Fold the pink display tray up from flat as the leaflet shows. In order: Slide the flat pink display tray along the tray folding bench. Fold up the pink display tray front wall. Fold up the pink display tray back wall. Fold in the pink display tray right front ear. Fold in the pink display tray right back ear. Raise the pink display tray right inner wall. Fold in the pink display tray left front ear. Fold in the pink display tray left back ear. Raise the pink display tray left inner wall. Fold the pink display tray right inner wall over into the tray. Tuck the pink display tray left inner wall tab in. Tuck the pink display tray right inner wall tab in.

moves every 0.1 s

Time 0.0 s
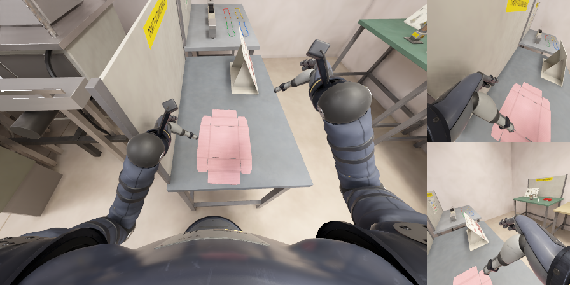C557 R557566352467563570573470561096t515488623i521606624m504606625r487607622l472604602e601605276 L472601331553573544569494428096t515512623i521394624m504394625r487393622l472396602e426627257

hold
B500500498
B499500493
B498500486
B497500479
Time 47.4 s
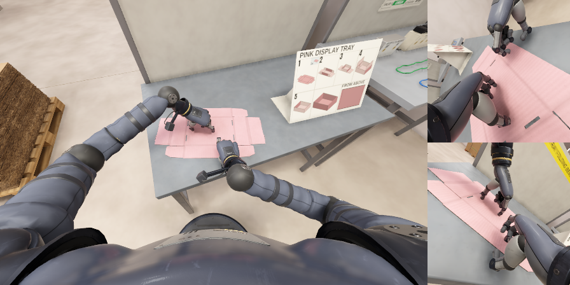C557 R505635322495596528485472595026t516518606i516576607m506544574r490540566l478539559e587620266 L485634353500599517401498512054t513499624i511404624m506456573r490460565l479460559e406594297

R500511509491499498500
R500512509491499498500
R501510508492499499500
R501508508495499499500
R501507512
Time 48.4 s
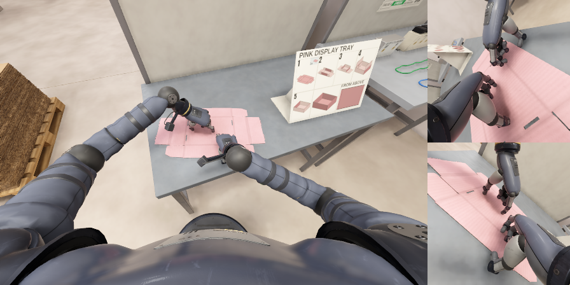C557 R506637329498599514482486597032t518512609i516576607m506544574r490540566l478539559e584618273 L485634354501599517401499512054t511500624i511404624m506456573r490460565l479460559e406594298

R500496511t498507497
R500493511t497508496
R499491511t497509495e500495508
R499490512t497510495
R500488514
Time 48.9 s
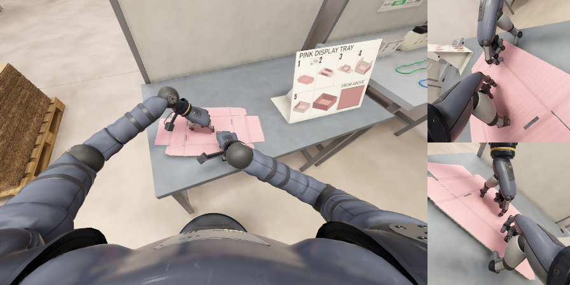C557 R506634329498599515482485597030t517514609i516576607m506544574r490540566l478539559e584617275 L485634354501599517401499512055t511500624i511404624m506456573r490460565l479460559e406594297

R499487516t498510494
R499489511500500500500t500500499
R500484502503500501500t501496502
R500482492505500501500t501494502
R500498480507500501500
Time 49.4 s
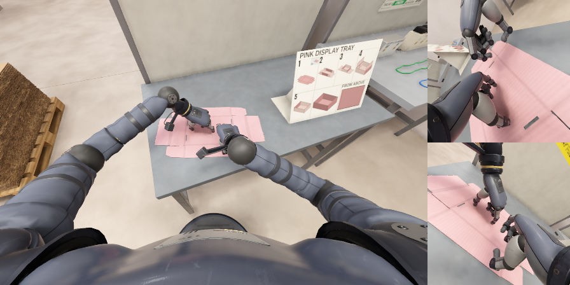C557 R506624330496598522482478596026t516519606i516576607m506544574r490540566l478539559e583616277 L485634353501599517401499513056t511500624i511404624m506456573r490460565l479460559e406594297

R500516474508500501500t500498501
R501525481506500501500
R500526494503500501500e511503484
R500518501
R500507502
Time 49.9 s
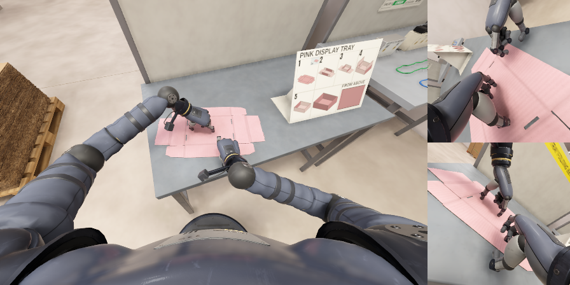C557 R506634323495596529483470594027t516517607i516576607m506544574r490540566l478539559e588618267 L485634353501599517401499513056t511501624i511404624m506456573r490460565l479460559e406594297

hold
hold
hold
R487501502499498500500 L498511497498502502500
R474501502498497500500 L500501498499501501500
R471501502497497499500 L500496503500497501500
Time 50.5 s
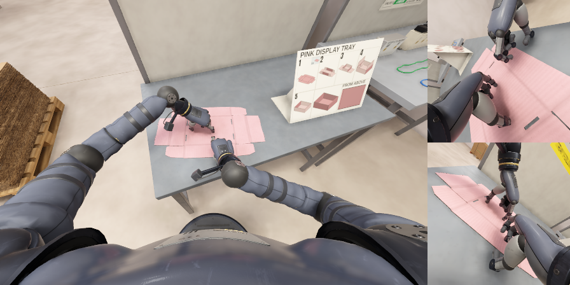C557 R500634323494596527481472594027t516517607i516576607m506544574r490540566l478539559e583620268 L485634352501599516401499513055t513500624i513405624m506456573r490460565l479460559e406594296

R474501501497497499500 L499493507499492501500
R479501500497498499500 L500495509499489501500t501500500i501500501m500500501r500500501l500501501e500494504
R483503501496498499500 L500500509498489501500
R491503502 L499502506m500500501
hold
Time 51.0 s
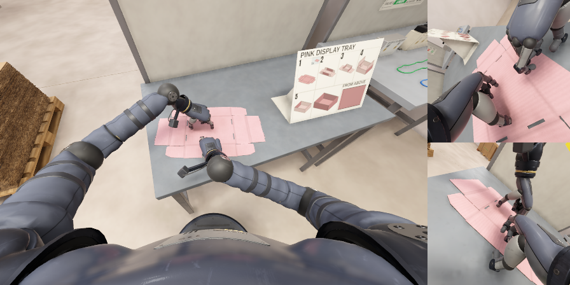C557 R490635323495598521476478595027t516517607i516576607m506544574r490540566l478539559e573622272 L485632356497599513400498497054t515500625i516406626m506456574r490460566l479461559e407592297

L500500499501500500500
L501500499
hold
hold
R499505502497500500500 L498512499
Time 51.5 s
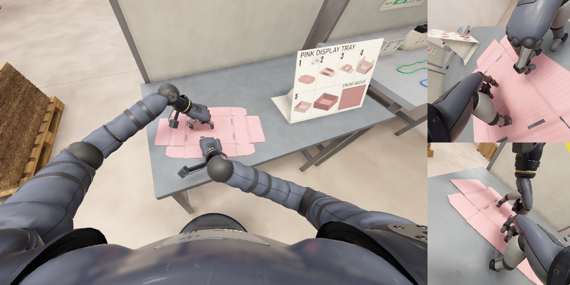C557 R490636323495598521476479595027t516517607i516576607m506544574r490540566l478539559e573622272 L485633356497599514400498497054t515500625i516406626m506456574r490460566l479461559e406592297

R497511504494500499500 L495527497500501500500
R497510504495500499500 L494529497499501501500
L494529498
L495528500
Rt502499500 Lt504501500i503502500
